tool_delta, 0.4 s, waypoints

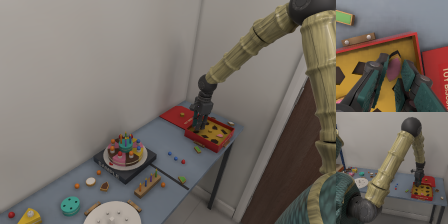R 220 645 921, 0 100 0, -39 0 92, 21. Base. Camera 714, 5 53 84, 100 -10 0

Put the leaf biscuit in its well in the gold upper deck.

R500501512500500500479 B500500500
